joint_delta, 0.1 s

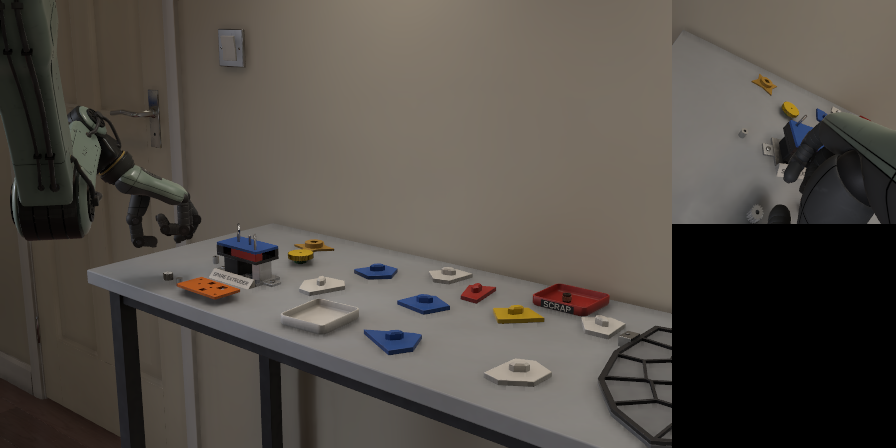R joints -53 23 82 -41 -96 75, 534 373 64, 6 -3 -100, 87 -50 7, 16, tips 22 29 128, 24 77 130, 8 52 89, -13 48 79. Torso joints 678. Camera -401 -961 499, 70 68 -24, 69 -72 -1

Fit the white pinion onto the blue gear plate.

R500496492501508507496t500504499i500498499m500500499r500500499
